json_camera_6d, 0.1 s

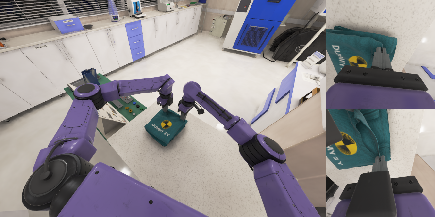R 123 55 669, -6 69 72, 65 -52 55, 3. L 13 6 712, 0 65 76, 65 -57 49, 3. Base. Head 22 50. Camera 638, 0 -64 -77
{"right": {"position": [0.123, 0.055, 0.669], "rotation": [-0.755, -0.502, 0.421, 0.653, -0.521, 0.550], "gripper": 0.003}, "left": {"position": [0.013, 0.006, 0.712], "rotation": [-0.757, -0.498, 0.423, 0.654, -0.575, 0.492], "gripper": 0.003}, "base": [0.000, 0.000, 0.000], "head": [0.383, 0.872]}

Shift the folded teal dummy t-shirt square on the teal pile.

{"right": {"position": [0.123, 0.054, 0.668], "rotation": [-0.756, -0.502, 0.421, 0.653, -0.522, 0.549], "gripper": 0.005}, "left": {"position": [0.014, 0.004, 0.712], "rotation": [-0.756, -0.498, 0.424, 0.654, -0.558, 0.510], "gripper": 0.006}, "base": [0.000, 0.000, 0.000], "head": [0.383, 0.872]}
